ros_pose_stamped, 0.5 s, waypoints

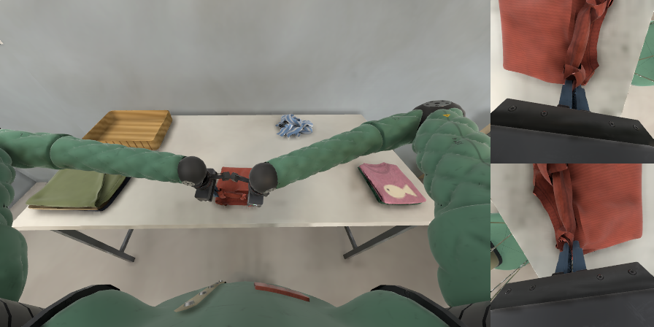R 478 -22 842, 26 15 -95, 96 -10 25, 5. L 493 120 842, 21 -20 -96, -96 12 -24, 4. Base. Head 0 48. Camera 141 2 1423, 66 0 -75, 0 -100 0
right_pose: {position: {x: 0.4780, y: -0.0218, z: 0.8421}, orientation: {x: 0.728, y: 0.669, z: 0.147, w: 0.033}}
right_gripper: {position: 0.0046}
left_pose: {position: {x: 0.4935, y: 0.1201, z: 0.8416}, orientation: {x: -0.648, y: 0.747, z: -0.147, w: 0.013}}
left_gripper: {position: 0.0037}
base: {forward: 0.0000, left: 0.0000, turn_left: 0.000}
head: {pan: 0.001, tilt: 0.836}

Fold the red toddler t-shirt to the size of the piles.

right_pose: {position: {x: 0.4785, y: -0.0230, z: 0.8408}, orientation: {x: 0.728, y: 0.669, z: 0.143, w: 0.030}}
right_gripper: {position: 0.0196}
left_pose: {position: {x: 0.4936, y: 0.1199, z: 0.8415}, orientation: {x: -0.648, y: 0.748, z: -0.144, w: 0.015}}
left_gripper: {position: 0.0137}
head: {pan: 0.001, tilt: 0.835}
